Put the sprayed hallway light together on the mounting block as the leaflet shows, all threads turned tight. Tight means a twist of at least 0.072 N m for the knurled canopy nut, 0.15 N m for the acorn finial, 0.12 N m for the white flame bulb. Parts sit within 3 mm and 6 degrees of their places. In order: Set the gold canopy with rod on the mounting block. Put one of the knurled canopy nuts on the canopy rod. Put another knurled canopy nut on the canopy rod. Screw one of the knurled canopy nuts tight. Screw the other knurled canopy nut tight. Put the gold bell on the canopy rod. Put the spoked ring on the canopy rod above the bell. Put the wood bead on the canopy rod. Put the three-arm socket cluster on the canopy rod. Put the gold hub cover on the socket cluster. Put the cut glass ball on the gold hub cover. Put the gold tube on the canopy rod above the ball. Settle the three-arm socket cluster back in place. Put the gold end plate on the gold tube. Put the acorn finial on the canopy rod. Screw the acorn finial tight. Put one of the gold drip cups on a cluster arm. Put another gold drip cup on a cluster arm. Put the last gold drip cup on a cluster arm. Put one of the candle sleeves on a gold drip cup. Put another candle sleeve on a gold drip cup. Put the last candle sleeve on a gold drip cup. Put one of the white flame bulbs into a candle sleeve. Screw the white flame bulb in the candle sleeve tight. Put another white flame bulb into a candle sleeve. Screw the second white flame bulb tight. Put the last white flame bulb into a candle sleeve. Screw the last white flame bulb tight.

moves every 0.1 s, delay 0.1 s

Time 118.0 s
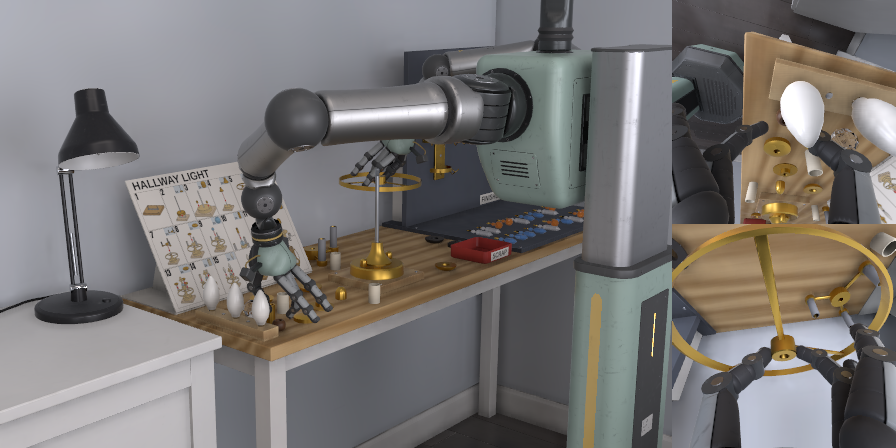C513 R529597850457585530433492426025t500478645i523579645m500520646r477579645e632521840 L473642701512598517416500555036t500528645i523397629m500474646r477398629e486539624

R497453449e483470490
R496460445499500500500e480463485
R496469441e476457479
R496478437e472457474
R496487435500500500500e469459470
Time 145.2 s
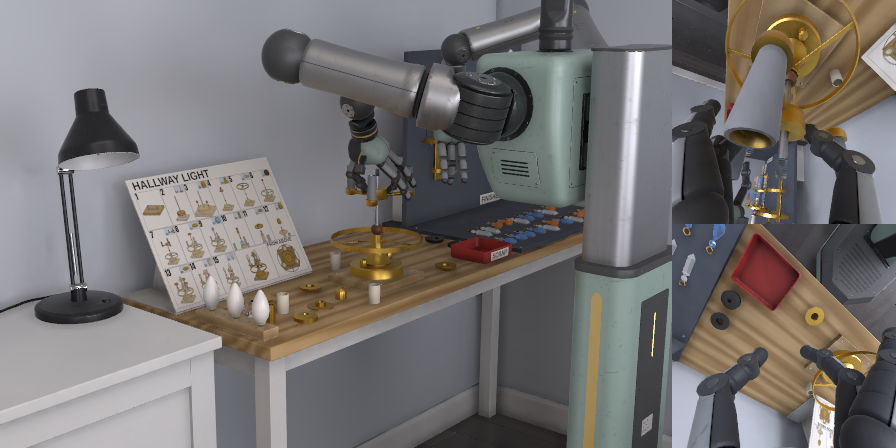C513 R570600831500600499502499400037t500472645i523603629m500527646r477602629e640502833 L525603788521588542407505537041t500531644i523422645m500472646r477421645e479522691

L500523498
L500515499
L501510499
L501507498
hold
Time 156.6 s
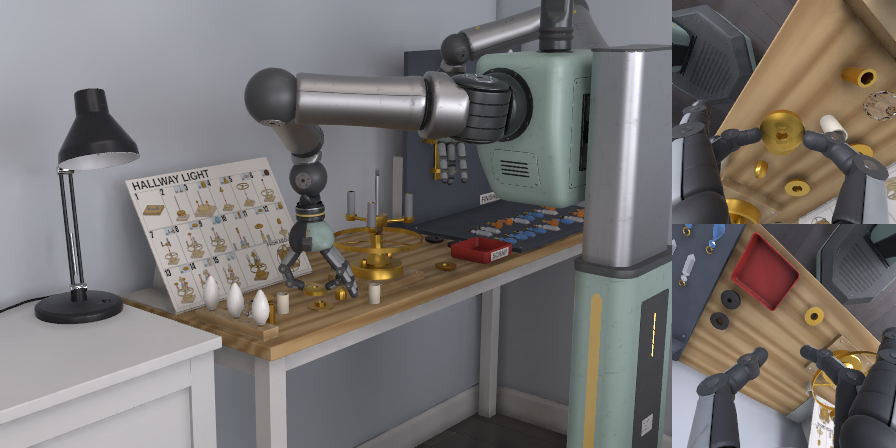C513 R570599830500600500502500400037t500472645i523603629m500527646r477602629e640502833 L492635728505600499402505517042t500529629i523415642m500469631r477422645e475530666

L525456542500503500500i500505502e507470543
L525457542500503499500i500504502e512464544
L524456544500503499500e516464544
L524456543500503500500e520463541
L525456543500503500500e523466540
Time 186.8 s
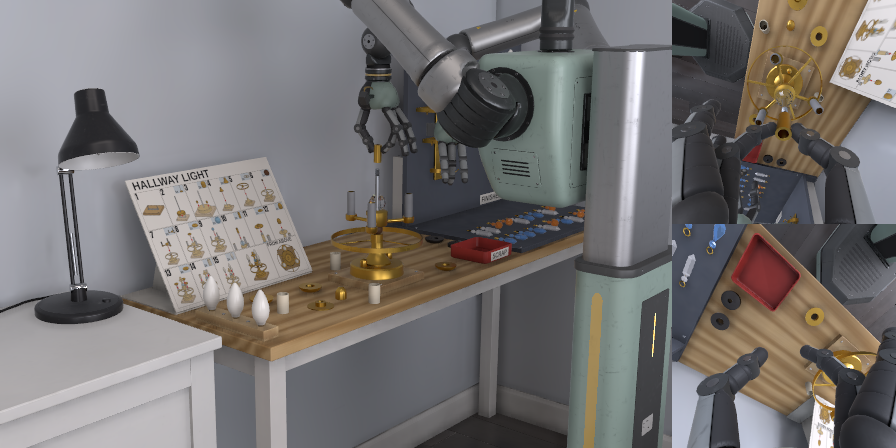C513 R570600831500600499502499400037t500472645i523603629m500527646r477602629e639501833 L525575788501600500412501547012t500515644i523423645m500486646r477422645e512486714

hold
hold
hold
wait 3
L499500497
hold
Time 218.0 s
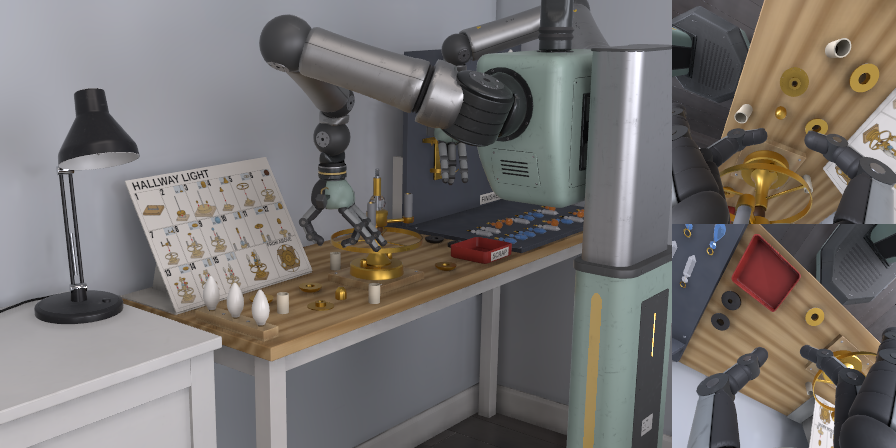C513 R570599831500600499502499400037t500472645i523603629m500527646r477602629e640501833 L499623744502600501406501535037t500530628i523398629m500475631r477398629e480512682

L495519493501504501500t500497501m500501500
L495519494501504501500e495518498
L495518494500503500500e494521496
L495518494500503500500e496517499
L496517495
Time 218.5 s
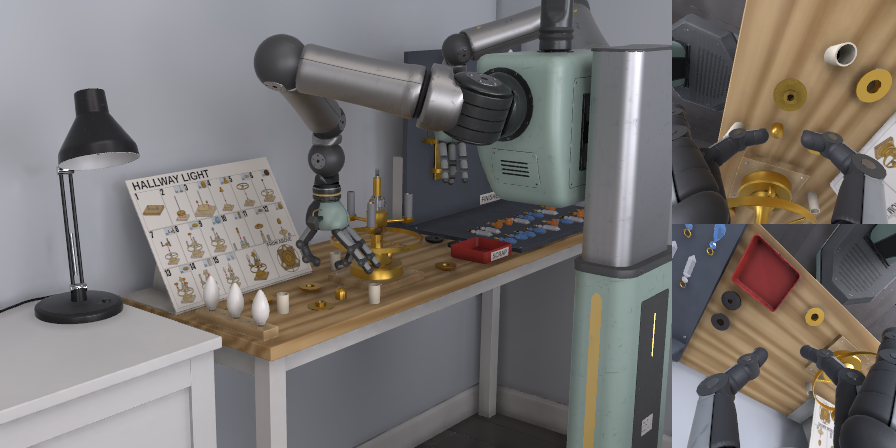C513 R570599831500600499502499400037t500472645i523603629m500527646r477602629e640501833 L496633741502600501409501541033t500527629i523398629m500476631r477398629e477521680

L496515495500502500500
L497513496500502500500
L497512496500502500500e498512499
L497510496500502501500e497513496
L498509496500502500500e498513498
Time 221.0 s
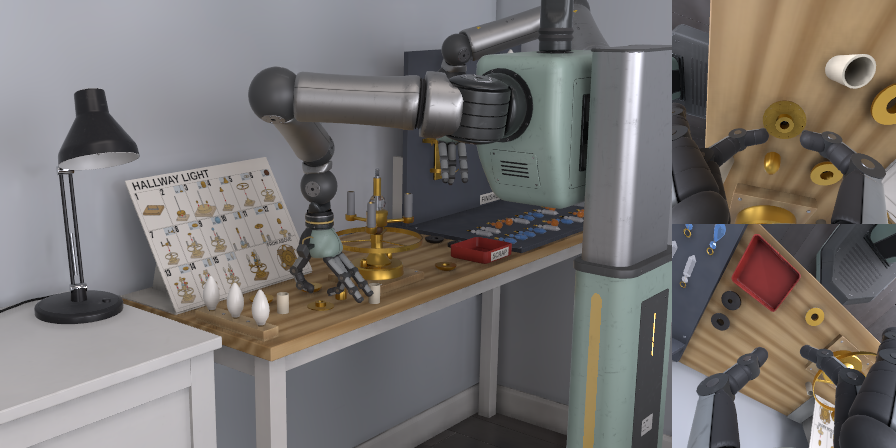C513 R570599831500600499502499400037t500472645i523603629m500527646r477602629e640501833 L493646738502600501412501547032t500526629i523398629m500476631r477398629e475535677

L503513500499501502500
L502515500
L501512500
L501507499
L501503499
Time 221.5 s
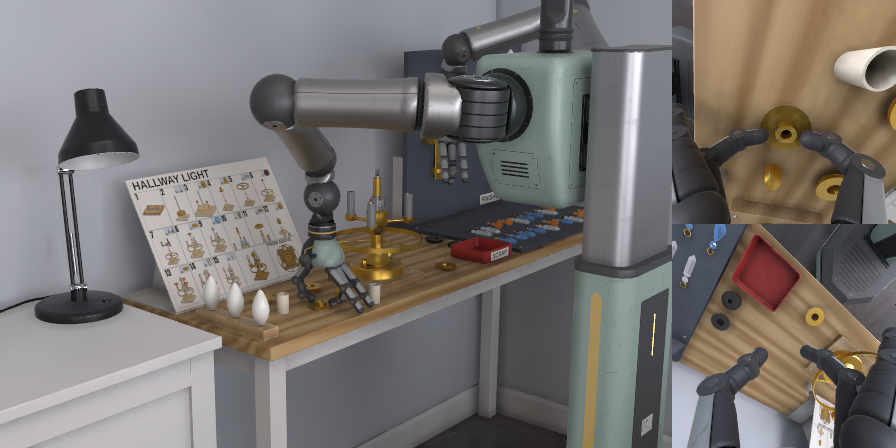C513 R570599831500600499502499400037t500472645i523603629m500527646r477602629e640501833 L494652738500600500412500548032t500526629i523398629m500476631r477398629e475539680

hold
L500500499
hold
Lm500499500
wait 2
L500500499t500498500m500503501
Lt500495500m500505501
L500500499m500505500
Lm500505500
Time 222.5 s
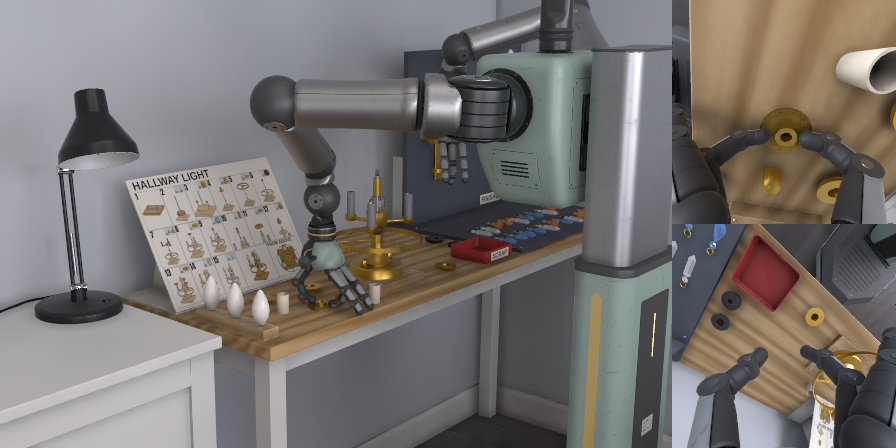C513 R570599831500600499502499400037t500472645i523603629m500527646r477602629e640501833 L494653738500600500412500548027t500523629i523398629m500479631r477398629e475539680

L500500499t500497500m500505500
Lm500505500
Lt500502500m500505500
Lt500500499m500502499
Lt500497498i500504503m500504497r500504503
Lt500494497i500506505m500507496r500506505
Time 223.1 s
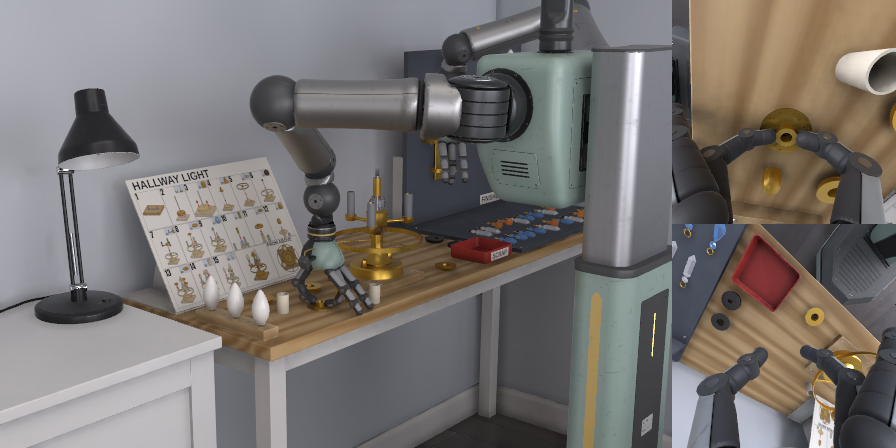C513 R570599831500600499502499400037t500472645i523603629m500527646r477602629e640501833 L493653738500600500412500548020t500522629i523398629m500485630r477398629e475539680

Li500506505r500506505
Lt500494498i500506505m500508497r500506505
Li500506505r500506505
Lt500494498i500506505m500509496r500506505
Li500506505r500506505
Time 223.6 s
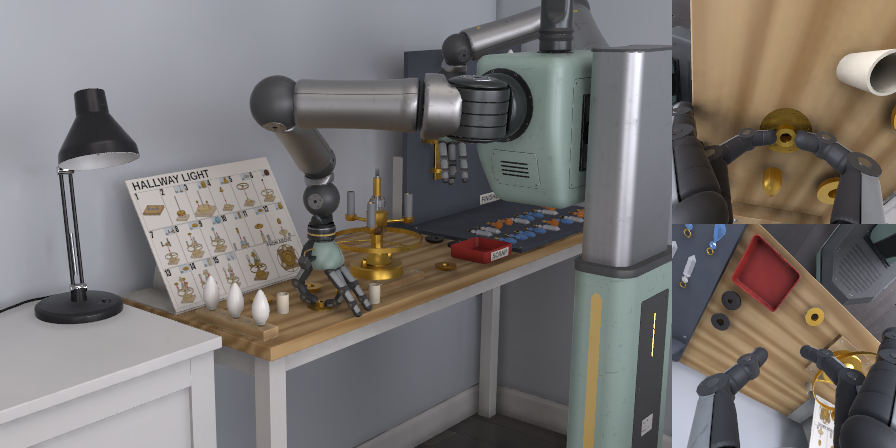C513 R570599831500600500502500400037t500472645i523603629m500527646r477602629e640501833 L494653738501600500412501548017t500520628i523403634m500485630r477403634e475539680

L500498500i500506505r500506505
L500489500i500507505r500508506
L503478499
L509466499i500504503e501480497
L516456499i500504502e502474498
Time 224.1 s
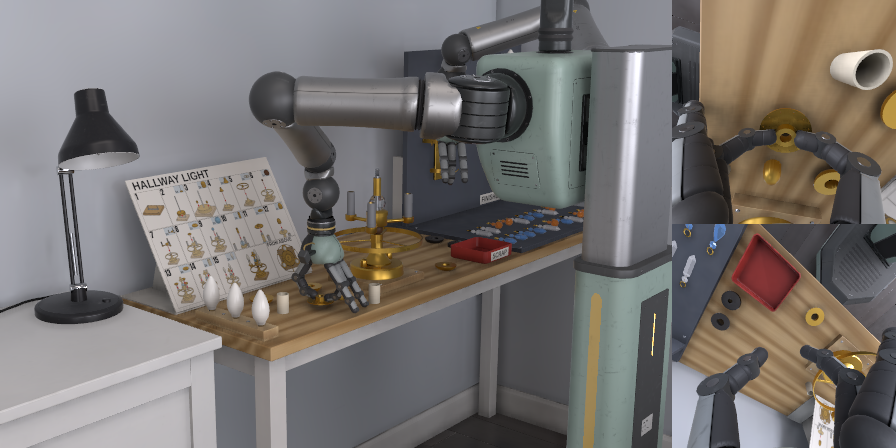C513 R570600831500600499502499400037t500472645i523603629m500527646r477602629e640501833 L494648738500600500412500548017t500520629i523410639m500485630r477410640e475536679

L522446501e503471498
L525441503e505468500
L525440512500500499500i500504502e508465508
L525441522i500505503e514456519
L525444531e518456528
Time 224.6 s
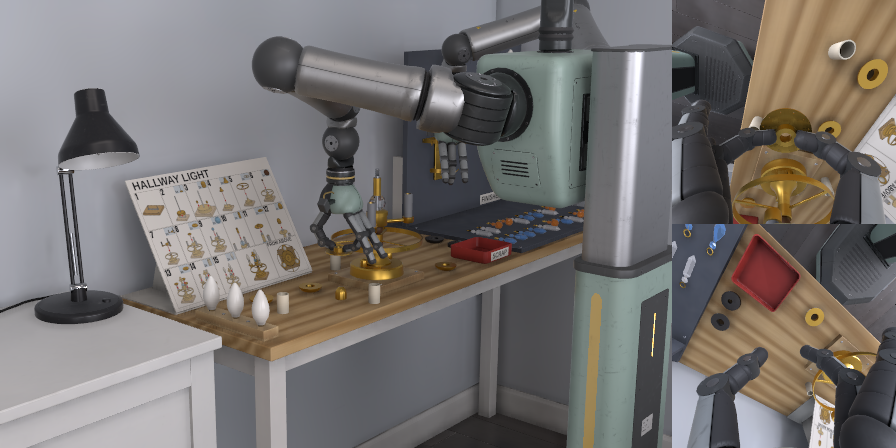C513 R570599831500600500502500400037t500472645i523603629m500527646r477602629e640501833 L506617742500600501412500548017t500520629i523415642m500485630r477411640e479514680

L523449538e523458533
L521454544500500499500e527461536
L520456549e529469538
L519459550e529478539
L518461550e534477537
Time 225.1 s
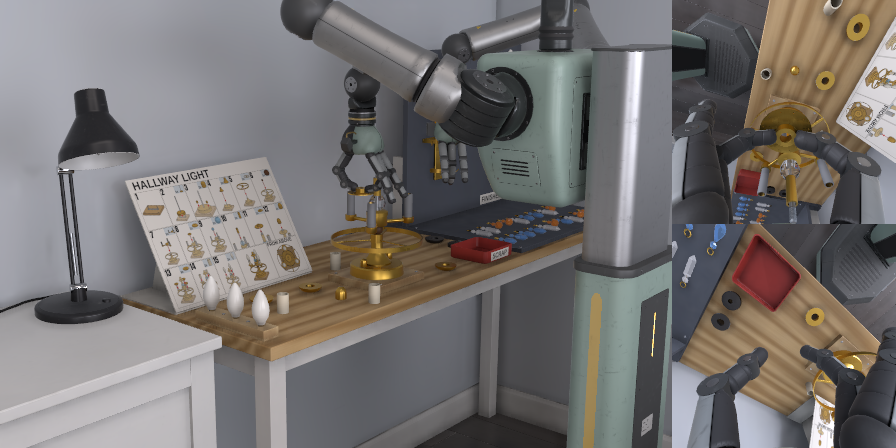C513 R570600831500600499502499400037t500472645i523603629m500527646r477602629e640501833 L517591765501600500412501548017t500520629i523419644m500485630r477411640e493496699

L516464545501500500500e537475533
L513470537e532482527
L509482525
L505492515
L502498507
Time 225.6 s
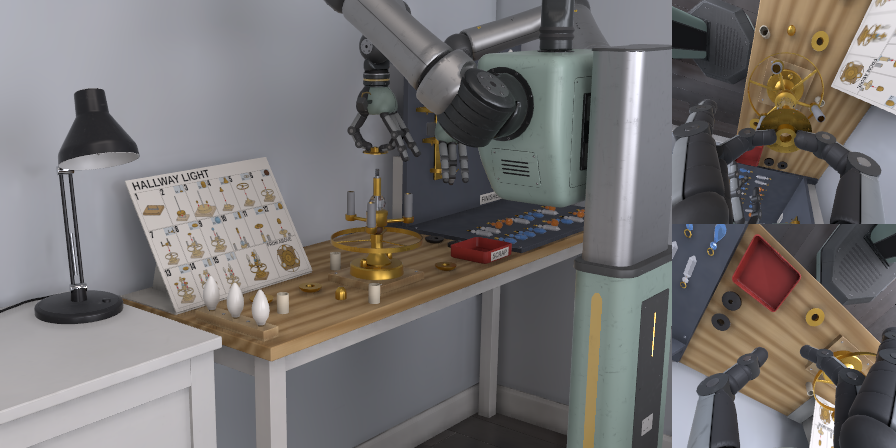C513 R571599831500600499502499400037t500472645i523603629m500527646r477602629e640501833 L524577785501600500412501548017t500520629i523419644m500485630r477411640e508488712

L501499503
hold
hold
hold
hold
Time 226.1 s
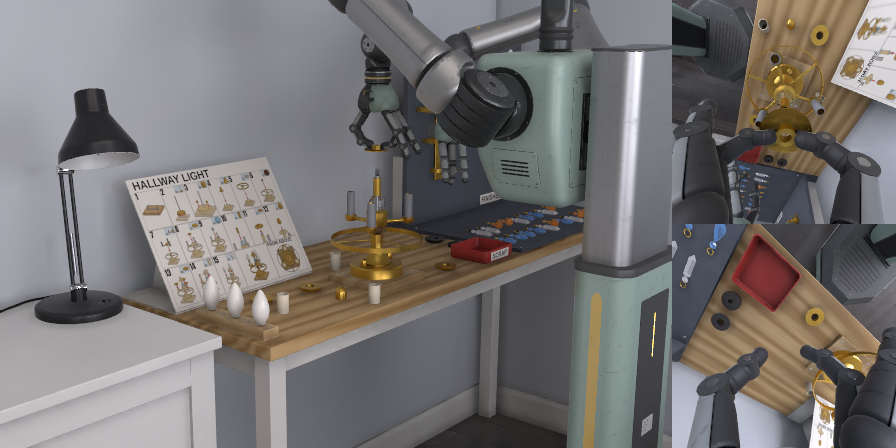C513 R570599831500600499502499400037t500472645i523603629m500527646r477602629e640501833 L525576787501600501412500548017t500520629i523419644m500485630r477411640e508488713

hold
hold
L500499498
L500499497
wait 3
L500511499
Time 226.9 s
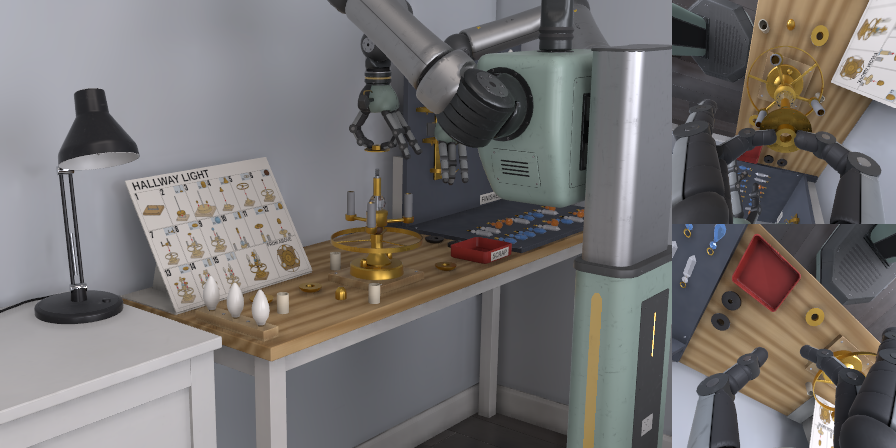C513 R570599831500600499502499400037t500472645i523603629m500527646r477602629e640501833 L525576787501600501412500548017t500520629i523419644m500485630r477411640e508488713

L501522500
L501524500
L500518500
L501513498501500500500
L501509498
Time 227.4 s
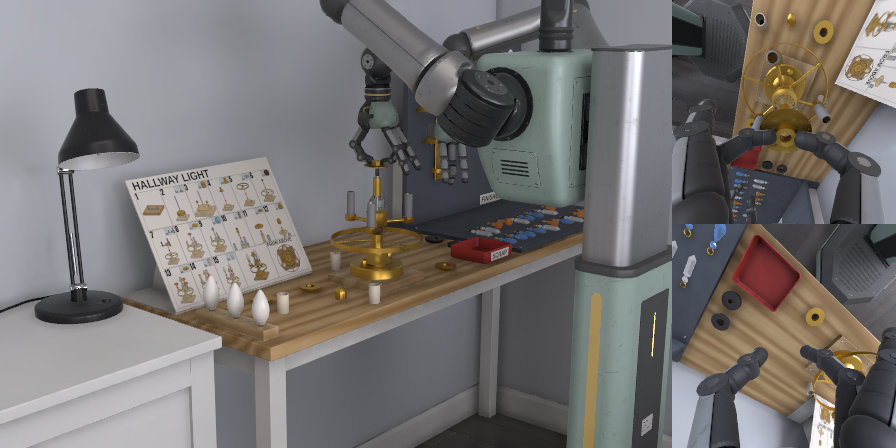C513 R570600831500600499502499400037t500472645i523603629m500527646r477602629e640501833 L525587787501600501412500548017t500520629i523419644m500485630r477411640e505494716

L500504498
hold
hold
hold
hold
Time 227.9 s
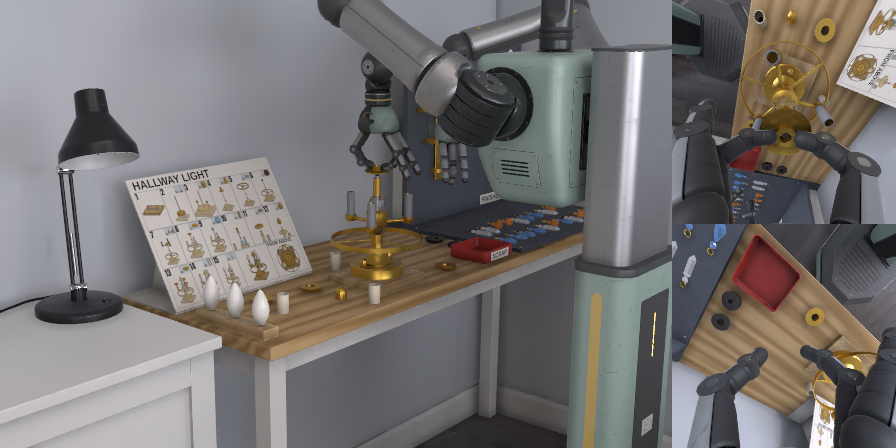C513 R570600831500600499502499400037t500472645i523603629m500527646r477602629e640501833 L525588787501600501412500548017t500520629i523419644m500485630r477411640e505494716

L500504498
L500509498
L501510498
L501508498
L500504498
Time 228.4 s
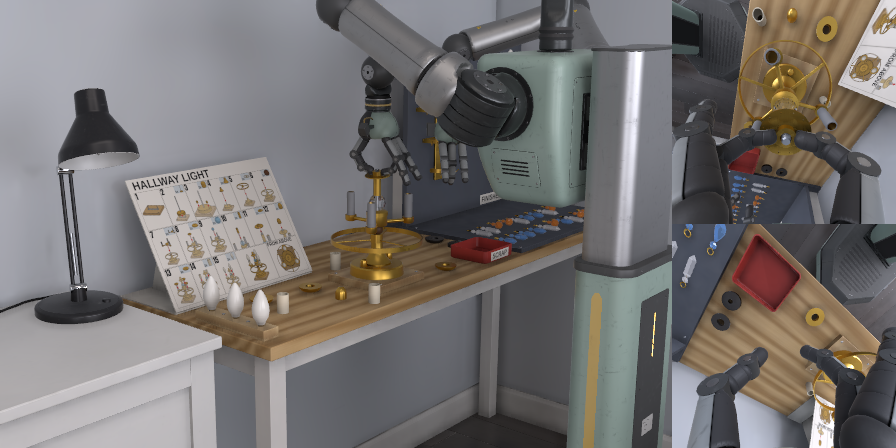C513 R570600831500600499502499400037t500472645i523603629m500527646r477602629e640501833 L525592787501600501412500548017t500520629i523419644m500485630r477411640e504496717

hold
hold
Lt500497499m500505498
Lt500500499m500501500
Lt500501500m500499500
Lt500501500
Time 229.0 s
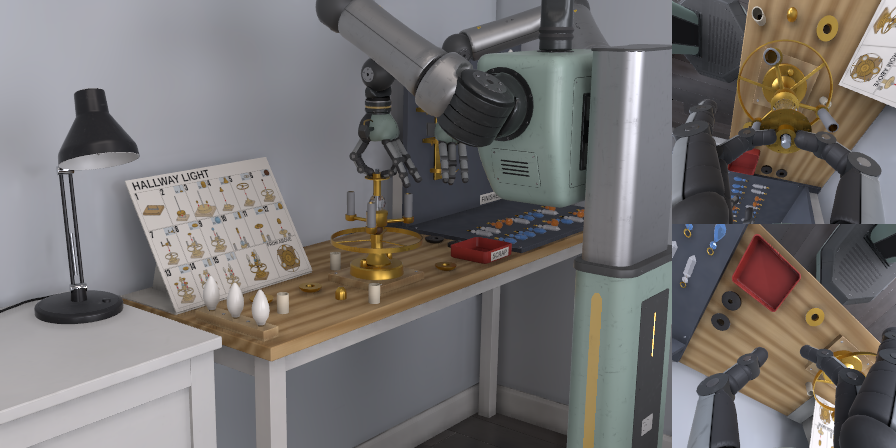C513 R570599831500600499502499400037t500472645i523603629m500527646r477602629e640501833 L525592787501600501412500548019t500521629i523419644m500485631r477411640e504497717

Lt500501500m500499500
Lt500501500m500499500
Lt500505500i500499499m500495499r500499499
Lt500507501i500489493m500491500r500493495
Lt500505500i500484490m500493500r500491493
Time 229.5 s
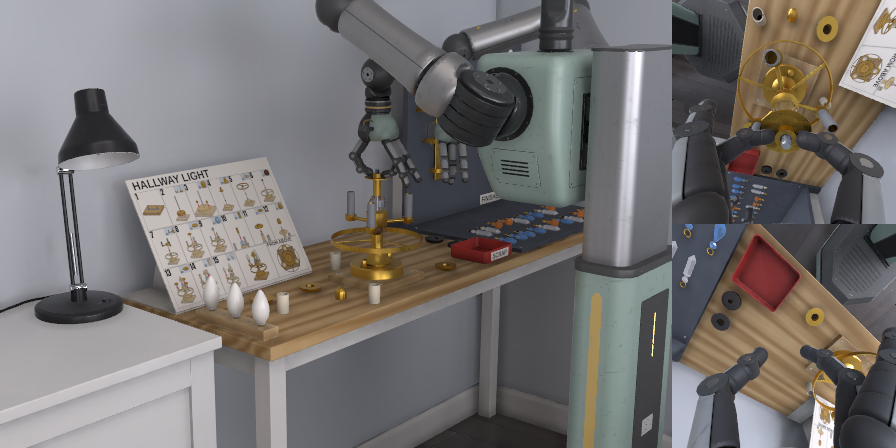C513 R570599831500600499502499400037t500472645i523603629m500527646r477602629e640501833 L525592787501600501412500548025t500524629i523418644m500481630r477412641e504497717

Lt500501500r500492494
Li500489492m500499500r500496497
Lr500496497
Li500496496r500496497
Li500497497r500496496
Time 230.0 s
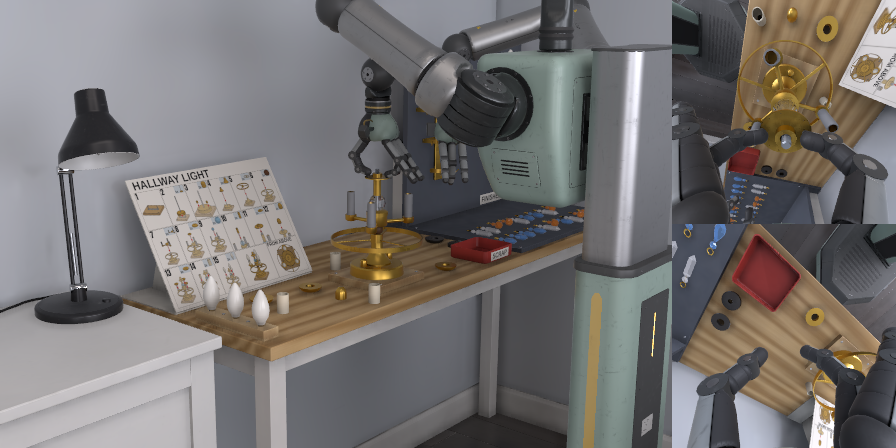C513 R570599831500600499502499400037t500472645i523603629m500527646r477602629e640501833 L525592787501600501412500548033t500526629i523401632m500476630r477404635e504497717

L500498498i500496497r500496496
hold
L501494499r500497497
L501486499i500499499
L498477495e505487493
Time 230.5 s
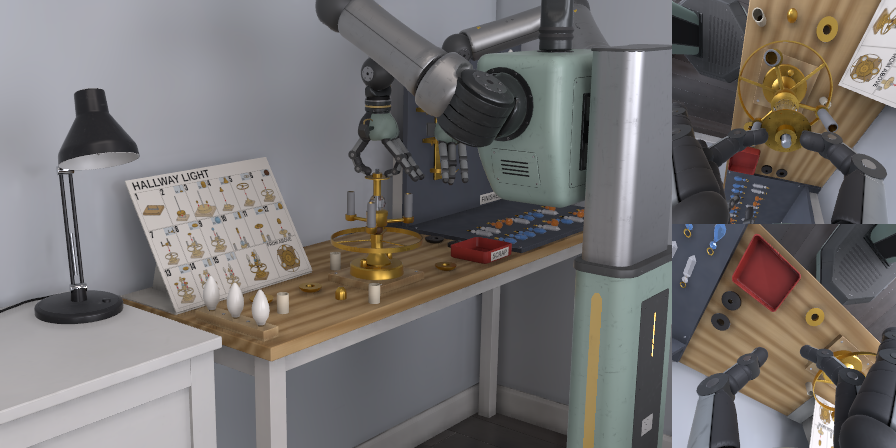C513 R570600831500600499502499400037t500472645i523603629m500527646r477602629e640501833 L525591787501600501412500548033t500526629i523397629m500476630r477404635e505495716

L494472489e503483487
L486476478
L477490464r500495496
L470501455
L468504451r500496497
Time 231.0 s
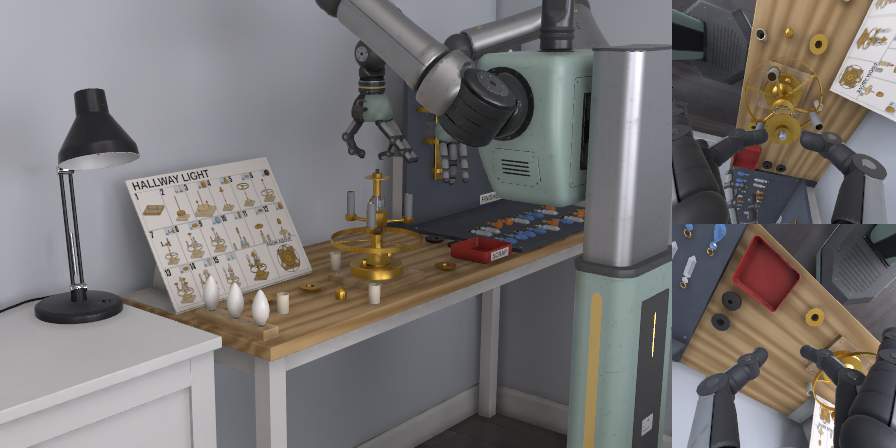C513 R571599831500600499502499400037t500472645i523603629m500527646r477602629e640501833 L518581776501600502412500548033t500526629i523398629m500476630r477403634e498490701

L472503454r500496496e482501459
L476502460499500500500r500496497
L482501470
L486502478
L492501487
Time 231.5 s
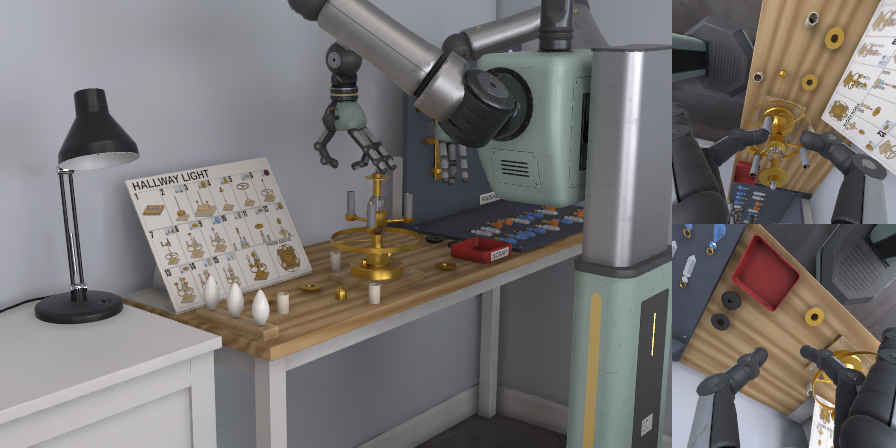C513 R570599831500600499502499400037t500472645i523603629m500527646r477602629e640501833 L505583757501600502412500548033t500526629i523398629m500476630r477398630e491491684

L497500494
hold
hold
hold
hold
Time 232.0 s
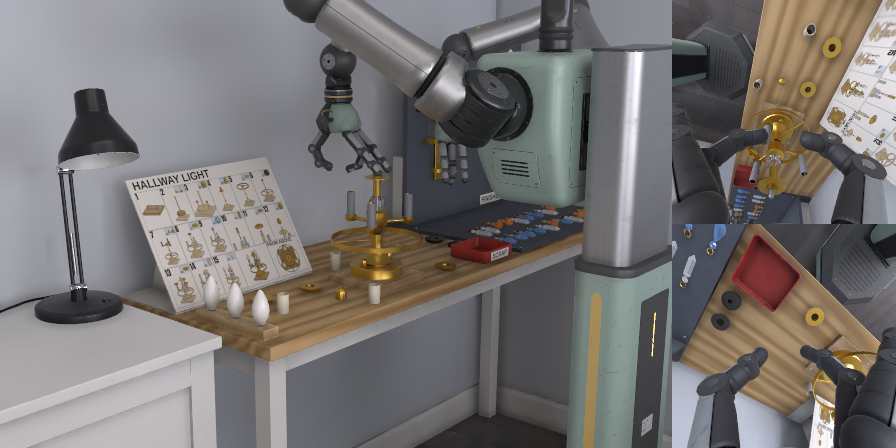C513 R570599831500600499502499400037t500472645i523603629m500527646r477602629e640501833 L503583754501600501412501548033t500526629i523398629m500476630r477398629e490491681

hold
hold
L501499500
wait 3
Lt500501502m500498502
Lt500510510m500488511
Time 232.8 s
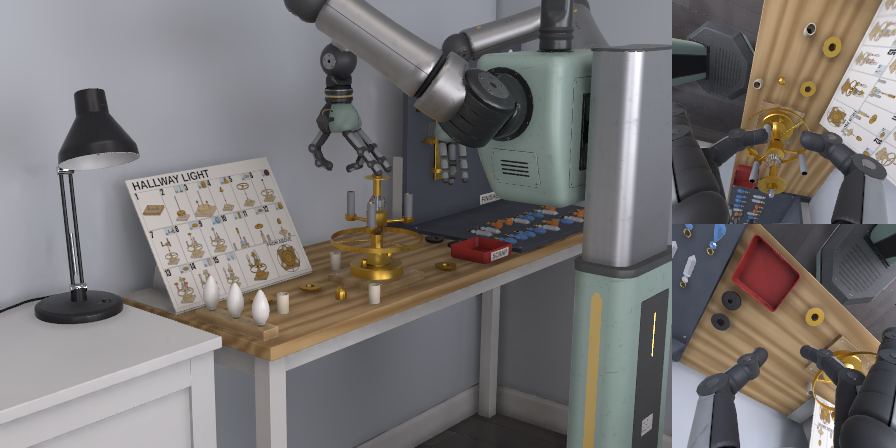C513 R570599831500600499502499400037t500472645i523603629m500527646r477602629e640501833 L503583754501600501412501548033t500526629i523398629m500475631r477398629e491491681

Lt500528517m500470517
Lt500543514m500463513
Lt500537507m500468506
Lt500524500m500478499
Lt500512498m500489499
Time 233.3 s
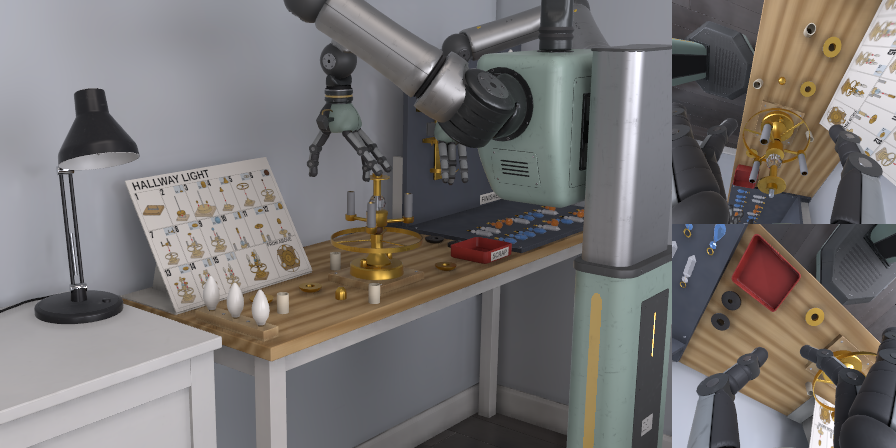C513 R570599831500600499502499400037t500472645i523603629m500527646r477602629e640501833 L503583754501600501412501548123t500571646i523398629m500431648r477398629e491491681

hold
hold
L500502498t500497500m500504500
L500505498500502500500t500493500m500508500
L501507498500503500500t500490500m500510500
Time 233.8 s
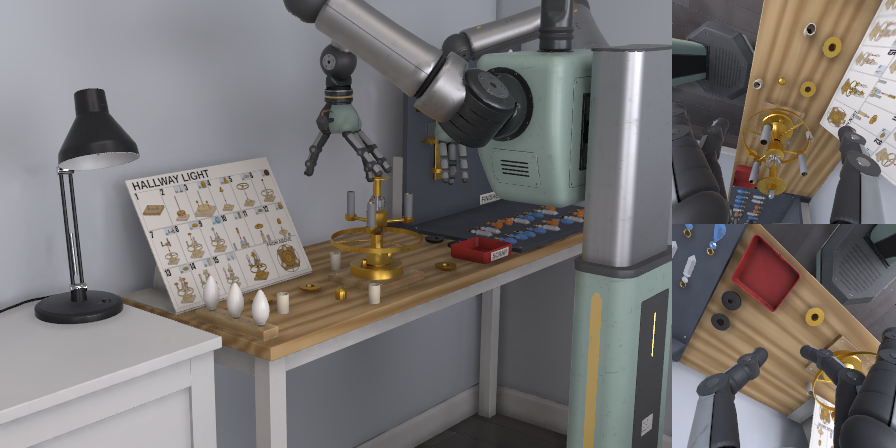C513 R570599831500600499502499400037t500472645i523603629m500527646r477602629e640501833 L503584754501600501412501548126t500573645i523398629m500429647r477398629e490491681

L501508499500503500500t500489499m500510499
L501510498500503500500t500491499m500510499
L501512498500504500500t500493499m500510499
L500513498501505500500t500494500m500510500
L500514498501506500500t500494500m500511500
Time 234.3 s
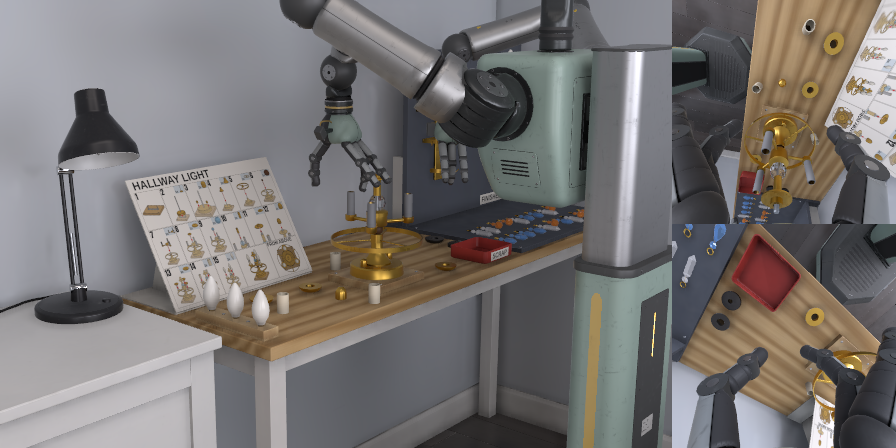C513 R570599831500600499502499400037t500472645i523603629m500527646r477602629e640501833 L503590754501600501416501555095t500559645i523398629m500447646r477398629e489494682

L501517498500506500500t500493500m500511500e498505506
L501518498500506500500t500492500m500512500
L501519499500507500500t500491500m500512500
L501520498500508500500t500491500m500512500
L501522498501508501500t500491500m500512500
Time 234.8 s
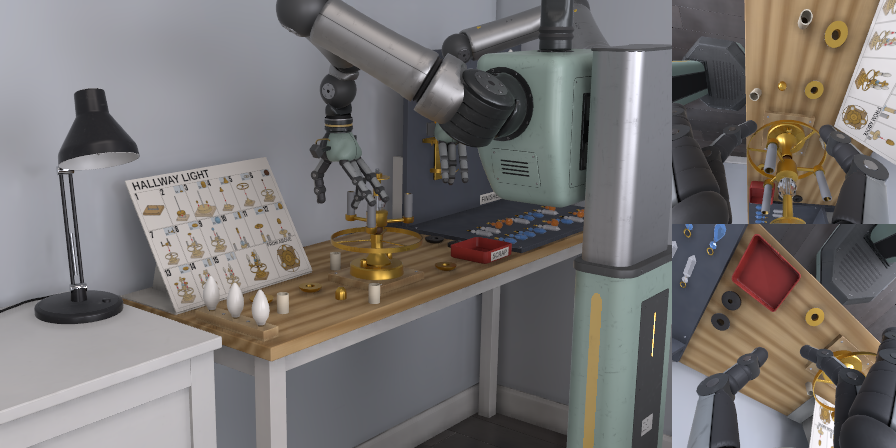C513 R570599831500600499502499400037t500472645i523603629m500527646r477602629e640501833 L503601753502600501424501565067t500549645i523398629m500464646r477398629e487498685

L501521497501508501500t500491500m500511500
L501521497500508500500t500491500m500505500
L500521498500508500500t500491500m500504500
L500521499500507500500t500490500
L501522498500507500500t500489499
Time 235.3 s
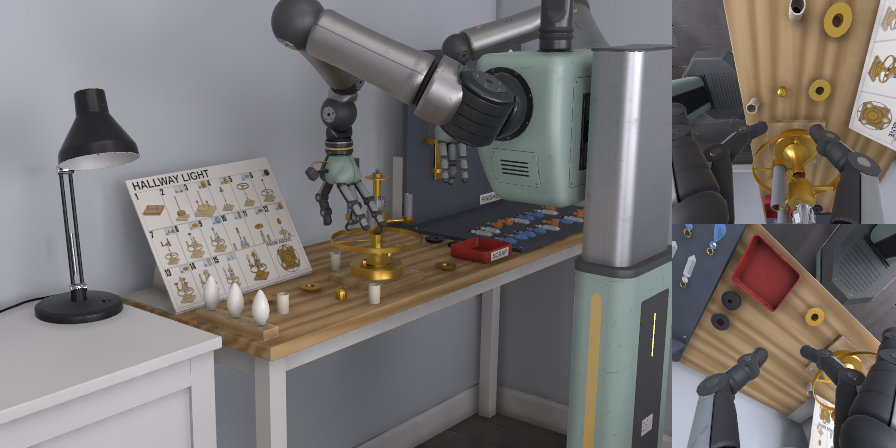C513 R570599831500600499502499400037t500472645i523603629m500527646r477602629e640501833 L503612753502600501435501576045t500537645i523398629m500474646r477398629e484505688

L501521498501508500500t500499500m500503500e498510507
L501521497501508501500t500496499i500502502m500508498r500502502e499509508
L501520498500507501500t500497500i500500499m500500501r500499500
L501520498500507500500t500495500m500498501
L500519498500507500500t500495500m500496501e495518505
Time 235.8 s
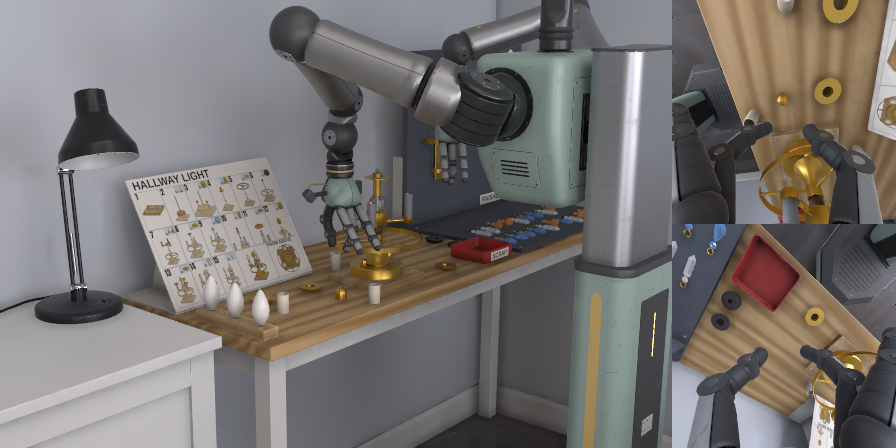C513 R570599831500600499502499400037t500472645i523603629m500527646r477602629e640501833 L504624752501600501446500584035t500530645i523400631m500477647r477398630e483510692

L500518497500507500500e493522502
L500517498501506500500i500498498
L501515499501505500500
L501513498500505500500i500498498
L501512498500505500500i500495496
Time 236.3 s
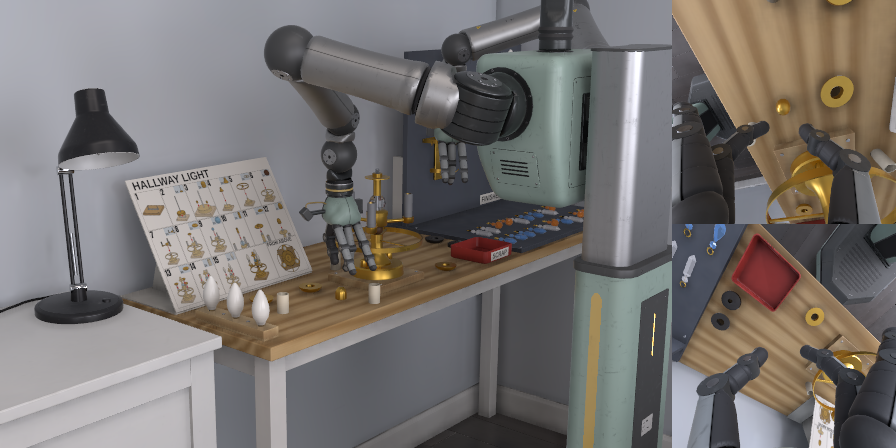C513 R570599831500600500502500400037t500472645i523603629m500527646r477602629e640501833 L504633751502600501456500590034t500527645i523403634m500475647r477398630e481518693

L500511499500504501500
L500510499500504501500
L501508498500503500500
L501506498501502500500e497511498
L501504499501502500500e496512496
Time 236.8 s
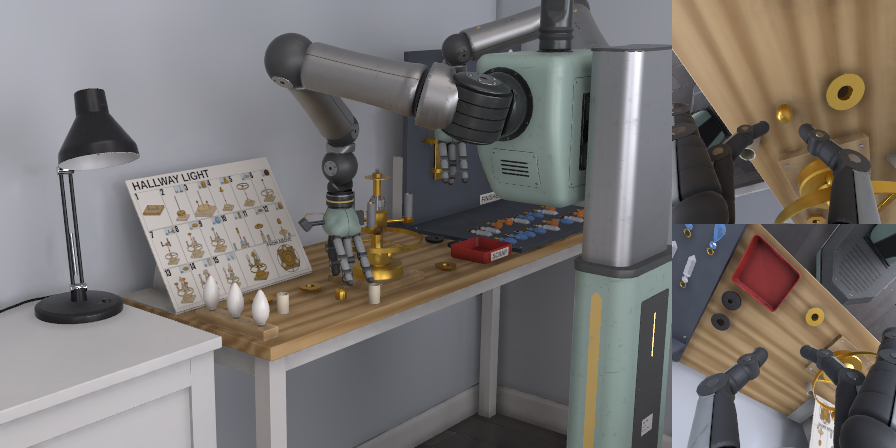C513 R570599831500600499502499400037t500472645i523603629m500527646r477602629e640501833 L504638751501600501461500592034t500527645i523399630m500475647r477398630e481521695

L500504499e497511498
L500502499500501500500e499505500
Le500503501
hold
hold
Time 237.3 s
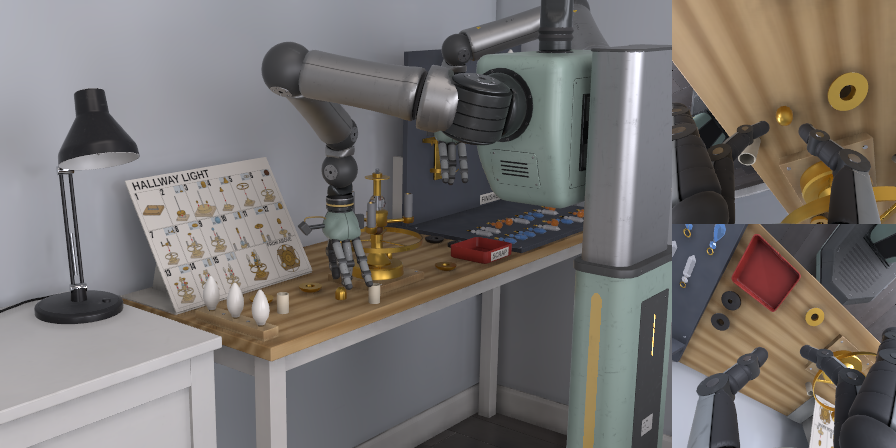C513 R570599831500600499502499400037t500472645i523603629m500527646r477602629e640501833 L504640751501600501463499593034t500527645i523398630m500475647r477398630e480525694

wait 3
L500508499499500501500
L501517499
L501518500499500501500
L501514500e499516504
L500509499e497515498
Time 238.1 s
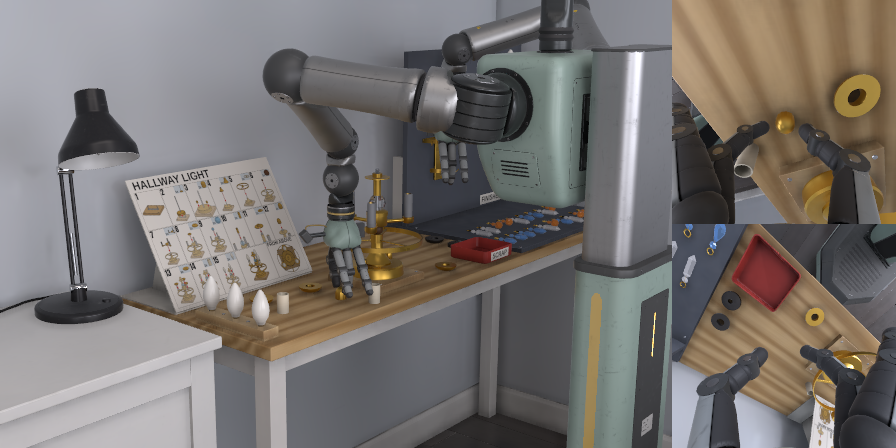C513 R570599831500600499502499400037t500472645i523603629m500527646r477602629e640501833 L504646751500600499463501593034t500527645i523398630m500475647r477398630e480530697

L500505498e498511498
Le499506499
hold
hold
hold
